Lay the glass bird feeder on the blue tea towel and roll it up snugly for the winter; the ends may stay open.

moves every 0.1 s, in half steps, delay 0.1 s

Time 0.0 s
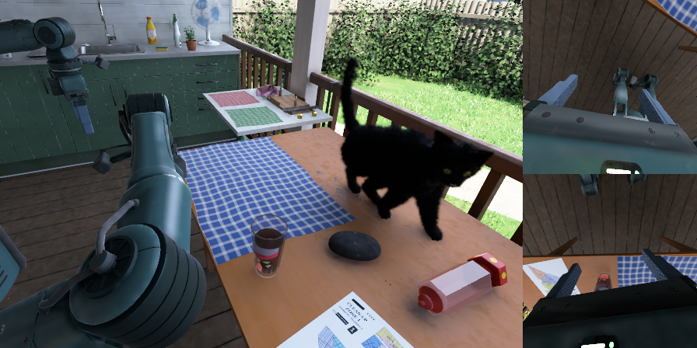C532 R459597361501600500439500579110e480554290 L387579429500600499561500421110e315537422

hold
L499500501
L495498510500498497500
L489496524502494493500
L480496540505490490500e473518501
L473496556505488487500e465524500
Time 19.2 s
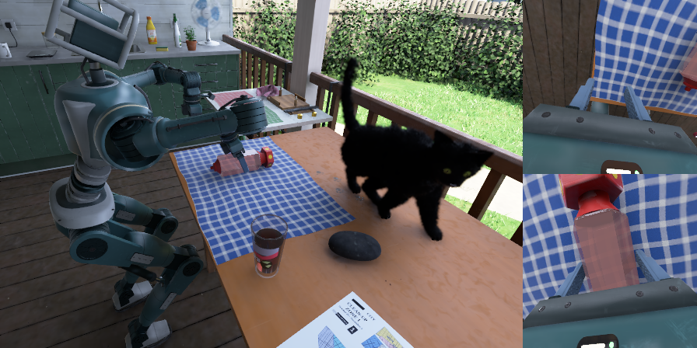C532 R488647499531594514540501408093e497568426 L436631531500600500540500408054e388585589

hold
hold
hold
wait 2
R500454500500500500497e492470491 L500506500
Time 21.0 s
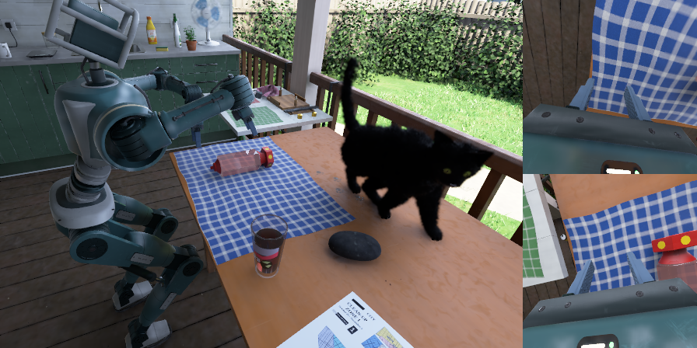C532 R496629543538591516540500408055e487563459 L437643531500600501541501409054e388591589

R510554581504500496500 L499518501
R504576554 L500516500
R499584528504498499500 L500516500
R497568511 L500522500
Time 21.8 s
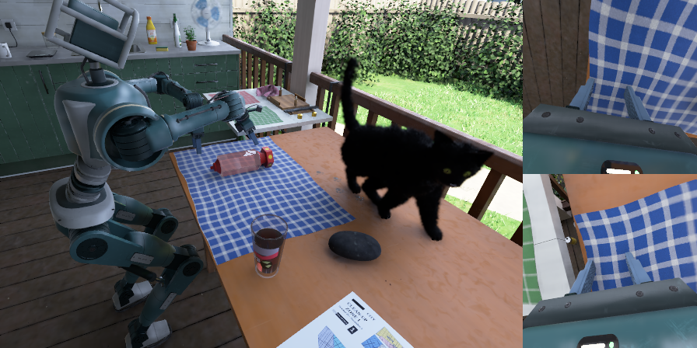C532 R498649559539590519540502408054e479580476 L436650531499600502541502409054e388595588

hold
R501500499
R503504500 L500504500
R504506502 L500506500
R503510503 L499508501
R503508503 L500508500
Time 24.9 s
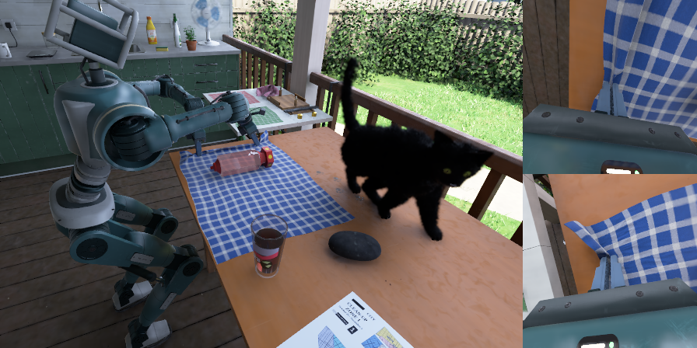C532 R502650553540590518540501408005e483579471 L439652525500600501541501409002e394597585

R519424447479500492500 L521418453479500492500
R522420438478500491500 L526418440478500491500
R531426425478500491500 L533426427476500489500
R538436415475500491500 L539436416476500489500
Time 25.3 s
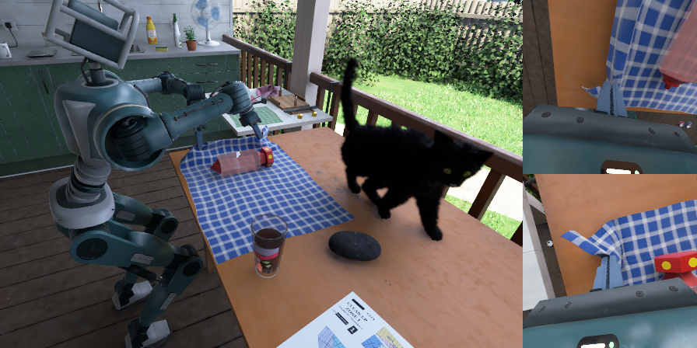C532 R506635541545589505540485409002e484570467 L444636514506599486540485409002e396594584

R542450405475500491500 L542450408476502489500
R544464401476500489500 L544464401476500489500e552498459
R545482399476500489500e514470445 L545484399476500489500
R545500399476502489500 L545500399476500489500
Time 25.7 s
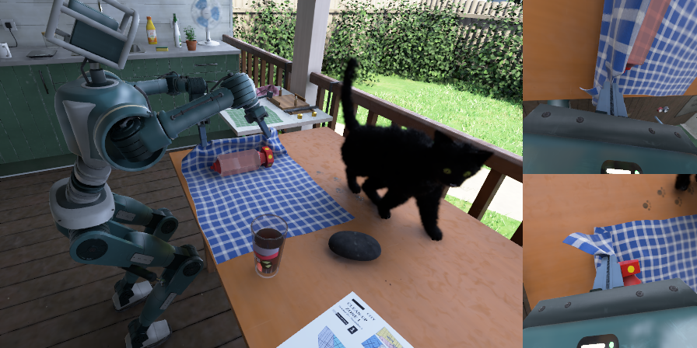C532 R514625521552585490538467414002e488561455 L452627494512595470538467413002e407592576

R540520408478502491500 L542522411478500491500
R533540422482500492500 L536540425482500492500
R524552444486500494500 L526554446487500493500
R517556459490500495512 L517556462490500493512
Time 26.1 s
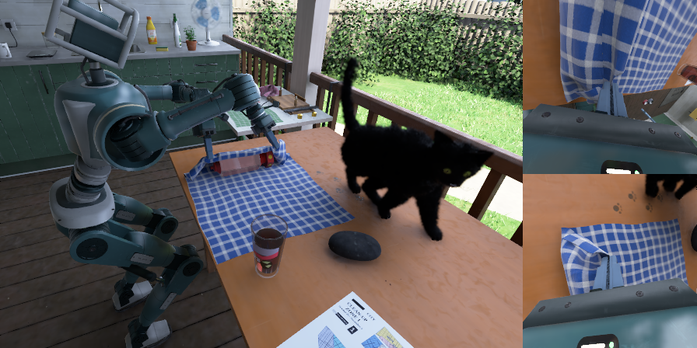C532 R522630503557579478535453419002e491559446 L460632477517589457535454419002e415598567

R511536476493500498500 L509538478
R506516486497500500521 L506514486497500500523
R505510485 L509500486
R506510480499500501515 L512494481500500500513
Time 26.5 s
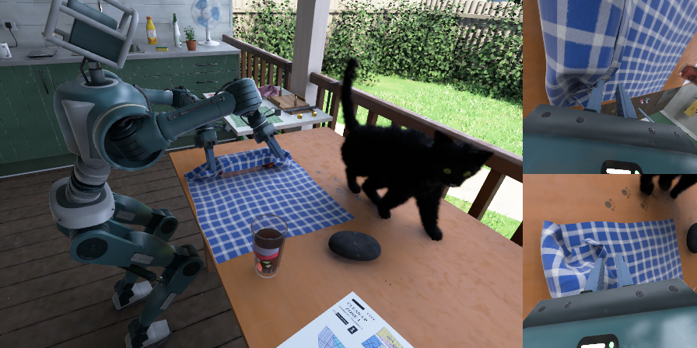C532 R525634498559577475533449421026e492562444 L462638471519587454534450420027e416604564

R512502472499500501500 L515486472
R511490468499500501519 L512474469500500500515
R496452479 L491444484
R472434494500500500523 L467422509500498500517
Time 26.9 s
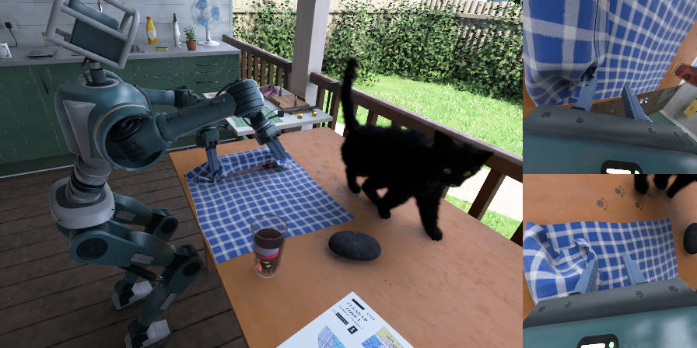C532 R527633492558578475534449421050e493561438 L464634466519587454534450420049e420602559

R452440510497502506500 L452430545507500502500
R439458517494506511516 L448454573515500508510
R427480525492510515500 L449478592521500511500
R421496530491514520512 L450492602522500512508e456470555
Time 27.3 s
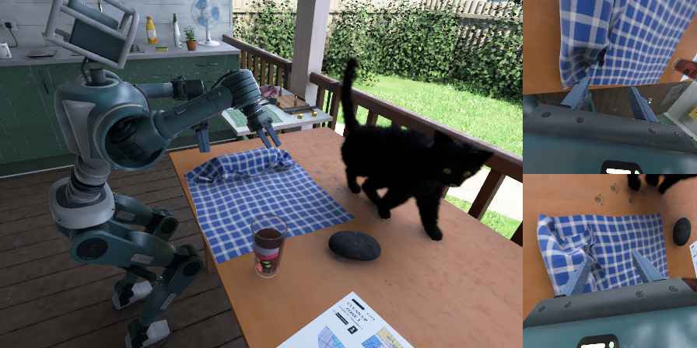C532 R516622494553580472535449421079e491555438 L455621477517590460536457417070e417594564

R417506532489514521500 L452498606522502512500e449470556
R417508532489514521512 L453498608522500512507
R418508530492514521500 L452498606524500511500
R418508530491514522512 L450500607524500511508
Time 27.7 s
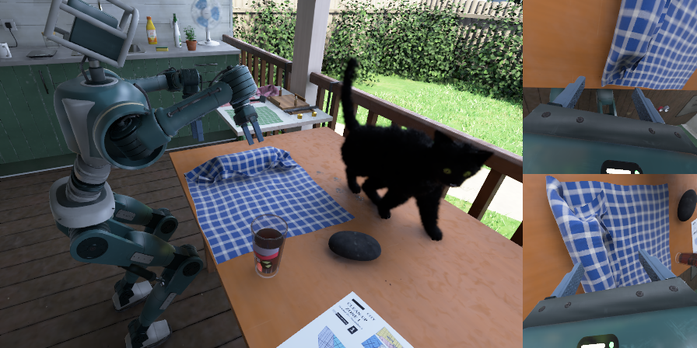C532 R499623501538584462534449421099e488555449 L445620499510596475539473412085e407588576

R421510527491514522500 L452496606524502511500
R429518521491512520500e476506545 L452496606522502512507
R456540500494508514500e488508522 L452498606522500512500e431482538
R485554484 L455498601521500511500e425464535
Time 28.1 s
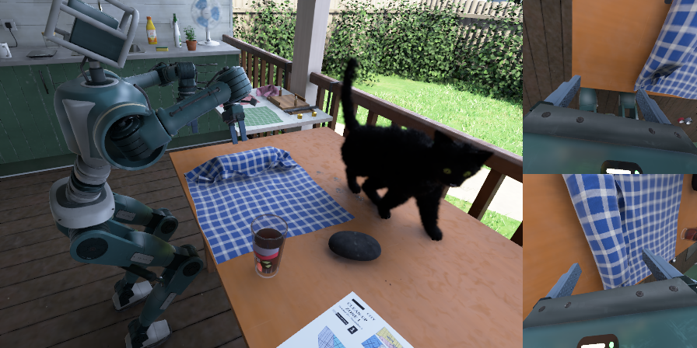C532 R483626506522586453535449421110e485558459 L435619521503600491539490409100e394585585

R499542482 L471496563514500506500e450466520
L489498524
R501502499
L500502500501500501500
